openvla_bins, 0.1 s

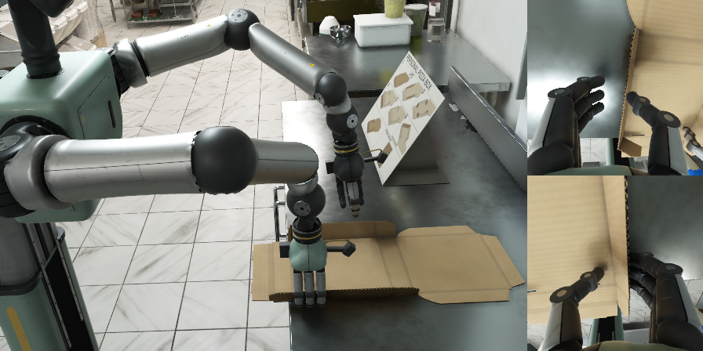R 98 253 1129, 7 89 46, -3 46 -89, 32, tips 0 -25 145, 23 23 146, 0 24 146, -23 23 146. L 225 75 1316, 18 89 42, 0 43 -90, 32, tips 0 26 145, 23 -24 146, 0 -23 147, -23 -23 146. Base. Camera 812, -6 -86 -50

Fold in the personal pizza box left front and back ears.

128 128 128 128 128 128 81 128 128 128 128 128 128 128 128 128 128 128 128 145 126 133 128 131 124 65 128 128 128 128 128 128 128 128 128 128 128 128 128 128 128
